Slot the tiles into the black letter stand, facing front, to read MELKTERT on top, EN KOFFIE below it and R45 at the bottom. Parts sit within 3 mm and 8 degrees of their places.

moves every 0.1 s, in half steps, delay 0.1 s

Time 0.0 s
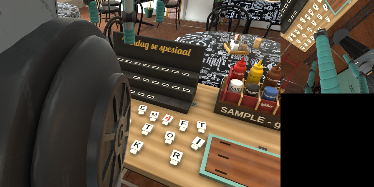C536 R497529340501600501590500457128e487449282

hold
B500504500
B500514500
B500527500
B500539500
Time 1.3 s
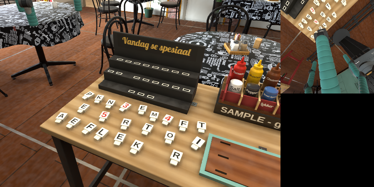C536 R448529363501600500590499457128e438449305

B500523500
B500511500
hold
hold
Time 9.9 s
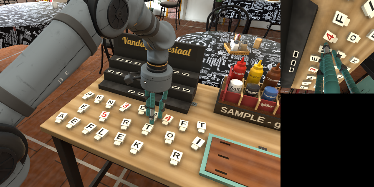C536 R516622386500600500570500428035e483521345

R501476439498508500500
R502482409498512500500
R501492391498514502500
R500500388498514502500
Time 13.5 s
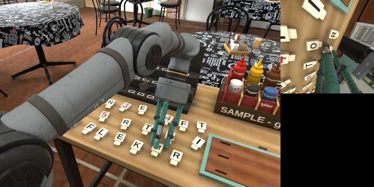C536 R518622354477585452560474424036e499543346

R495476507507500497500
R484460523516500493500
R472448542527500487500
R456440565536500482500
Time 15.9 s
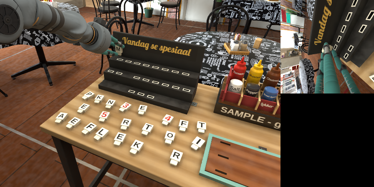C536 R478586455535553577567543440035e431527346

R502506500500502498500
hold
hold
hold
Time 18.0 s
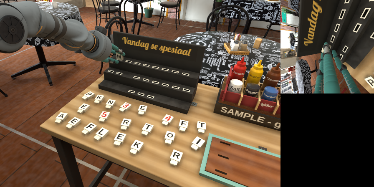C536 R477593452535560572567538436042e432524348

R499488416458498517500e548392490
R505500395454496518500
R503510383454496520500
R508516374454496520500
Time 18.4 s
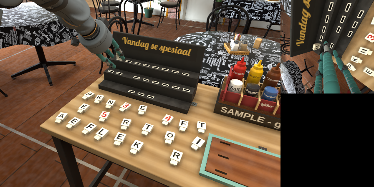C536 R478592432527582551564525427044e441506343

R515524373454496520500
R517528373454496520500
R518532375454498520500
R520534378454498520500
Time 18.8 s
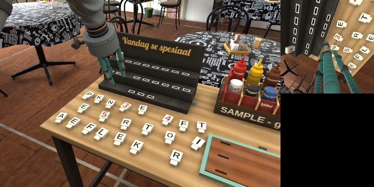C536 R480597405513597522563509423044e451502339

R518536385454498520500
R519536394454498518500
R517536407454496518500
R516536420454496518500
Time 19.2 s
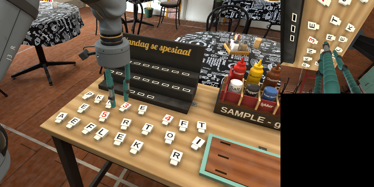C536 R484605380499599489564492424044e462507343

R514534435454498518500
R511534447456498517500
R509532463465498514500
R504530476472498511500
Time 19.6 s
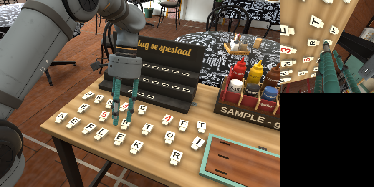C536 R487612367487590458568478430044e473523352

R502524488481500507500
R501518496487500504500
R500508498
R500504500
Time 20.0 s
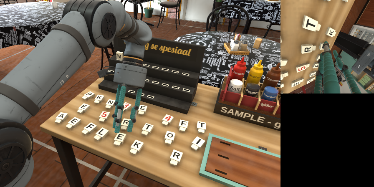C536 R488617365483583447569472434044e476534356

hold
hold
R500514500
R498526498
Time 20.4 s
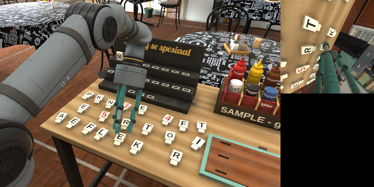C536 R488617365483583447569472434044e476534356

R498526498
R500520500500498500491
R500512500
hold
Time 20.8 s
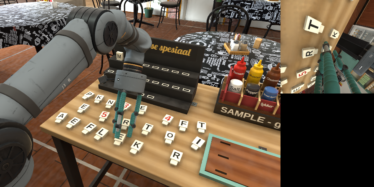C536 R488622365483583446570472434043e476537357

hold
R500498502502500500490
R500490502504500499500
R499478506509502496500
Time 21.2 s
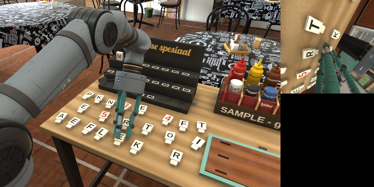C536 R487622365483583447570472434036e476535356

R496460520522502492500
R494446535535502488500
R490436557543504485500
R488430579546504484500
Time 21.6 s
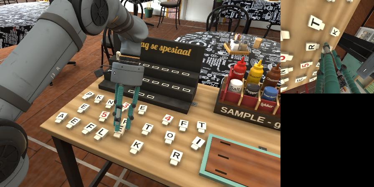C536 R487613370489593465567481428035e469516349

R489432598548504482500
R490438604548504482500
R491442608548504482500
R492446612550504481500
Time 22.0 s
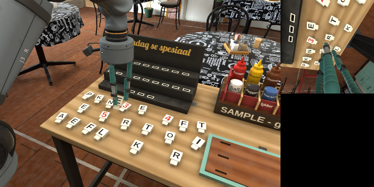C536 R484598392502600500563499422035e458504341

R493452617552504481500e448480483
R495456619552504481500
R501460620550504481500
R505468621550504481500
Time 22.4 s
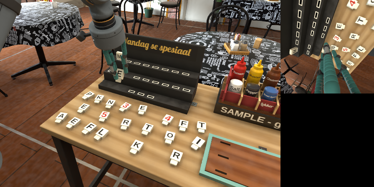C536 R483588417517592536562519424035e448502340

R510480616552504481500
R514490606550504481500
R515502588544504483500
R517514566537502486500
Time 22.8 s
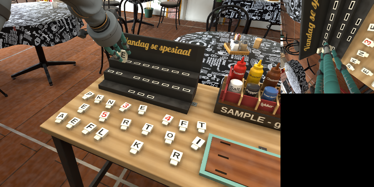C536 R486584441529570565563537432035e443509345

R515518541526502488500
R511516520516502493500
R507514507
R504514501502500498500
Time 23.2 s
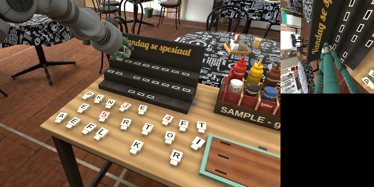C536 R488586449534556576565544438035e440519347

R502512500
hold
R500502500
hold
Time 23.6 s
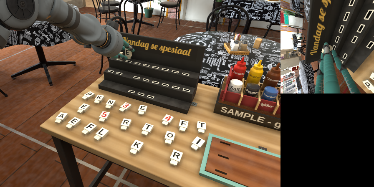C536 R488588450534555576566544438035e440520347

hold
hold
R500512500498500500500
R500520502496500499500
R502522502496500499500
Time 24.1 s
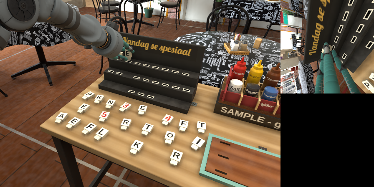C536 R488590450534556575566543438035e440522347

R502518500
R502518498
R502518498
R502512498
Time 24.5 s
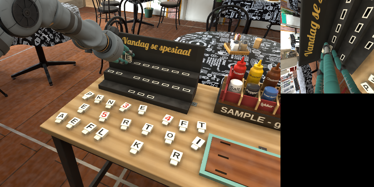C536 R488594450534557575566542438035e440524348

hold
hold
R502502498500502500510
R502502498500502500504
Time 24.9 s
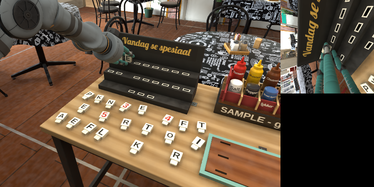C536 R489595450535557575566542437037e440525348

R497498495495500503500
R494490489489500506500
R491486472480502511503
R482482452469502515500
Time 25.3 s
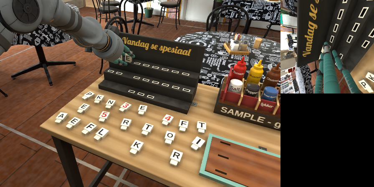C536 R488593447533564569563540433040e442519348

R479486425460502519500
R475496402455500524500
R472508385455500526500
R472518375455502526500
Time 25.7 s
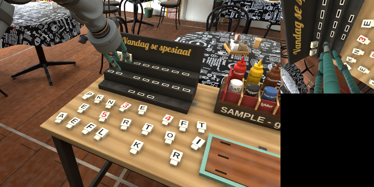C536 R482592427521586546556527422042e445506343

R475528369453502526500
R476534372453502524500
R478540372451502526500
R479540378453502526500
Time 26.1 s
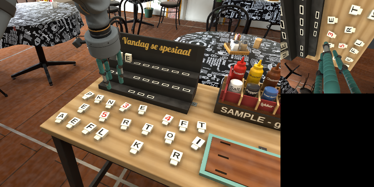C536 R477599399505599514551510415042e450503340

R483542391453502526500
R484542406453502524500
R488540421451502524500
R491538435453502524500
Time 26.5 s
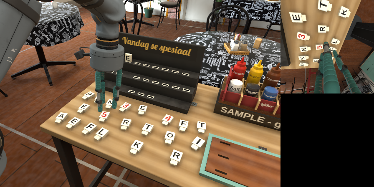C536 R473608378486597480550490414042e460510346

R495538450457502523500
R496536465464502520500
R495530481473502513500
R497522491482500509500
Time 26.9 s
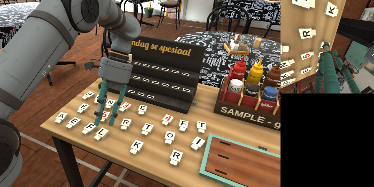C536 R472615370473585456551474418042e469527355

R498514498491500504500
hold
R502502500
hold
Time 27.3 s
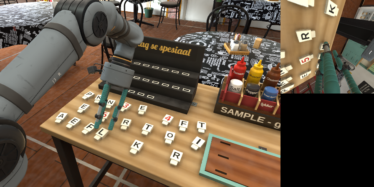C536 R472617370471583452552472419042e471532357

hold
R500500500
hold
R500506500
R500518500500502502500
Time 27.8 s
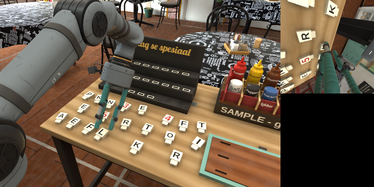C536 R472618370471583453552472419042e471532357

R500524500500504502500
R500522500
R500514500500500498493
R500506500
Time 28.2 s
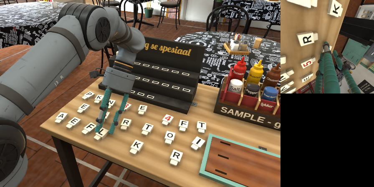C536 R472622370470583453550472418041e472535358

R500502500
hold
R502496500502500500490
R502486502506500499500
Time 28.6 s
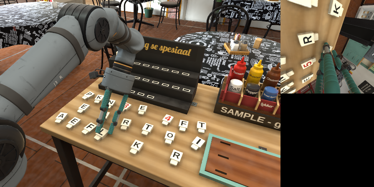C536 R473622370470583453550472418036e472534357

R502472511516500493500
R502456521527498485500
R507440538536498480500
R516432558543498477500
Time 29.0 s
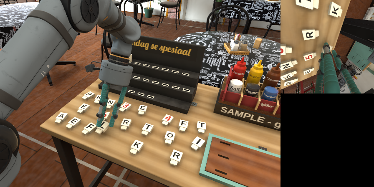C536 R474613375479593470549483414035e465517350

R523432575545496478500
R527434588545496476500
R529436597545498476500e457464468
R529442601547498476500
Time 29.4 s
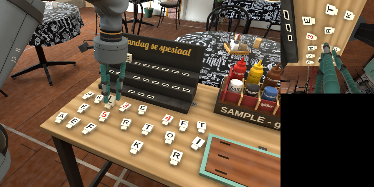C536 R480598393498600503550504413035e456505342

R530448605547498476500
R534454608547498474500
R537458610549498474500
R537464610549498474500
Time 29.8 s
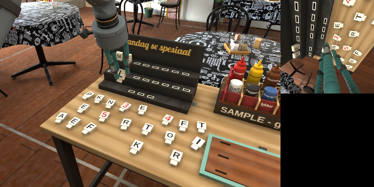C536 R487588416515592537554523419035e450503339

R537474608549496474500
R537488602549496476500
R532498583545498478500
R526510560536498482500
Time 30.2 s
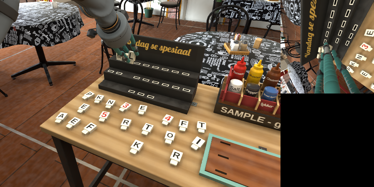C536 R495584437529570565561539431035e450506342

R521516542527500485500
R519516530518500489500
R507514519511498494500
R501514508507498497500
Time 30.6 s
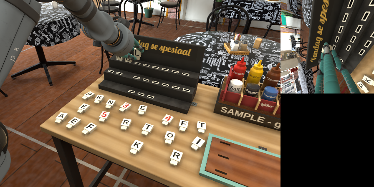C536 R498586444534557575565543438035e456508346

R500512502
hold
R498506500
hold
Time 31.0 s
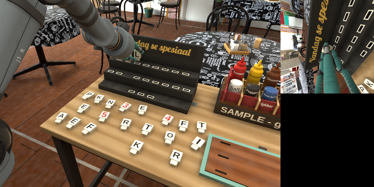C536 R498588445534555576565544438035e456509347

R500502500
hold
hold
R500508500498502502500
R498518502
